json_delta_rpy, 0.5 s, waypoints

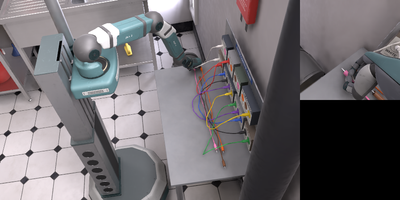R 551 365 3, -6 26 -96, 97 25 1, 0, tips 18 38 107, 20 50 103, 6 44 70. Camera 326 -975 1359, -4 64 -76, 99 -9 -13

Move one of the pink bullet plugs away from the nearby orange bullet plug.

{"arm": {"position": {"x": 1.0, "y": -0.2, "z": -1.1}, "rotation": {"roll": -0.5, "pitch": 0.8, "yaw": 0.1}, "thumb": {"thumb_x": 0.7, "thumb_y": 9.3, "thumb_z": -4.8}, "index": {"index_x": 0.0, "index_y": -1.7, "index_z": 2.0}, "middle": {"middle_x": 0.0, "middle_y": 0.0, "middle_z": -4.4}}}
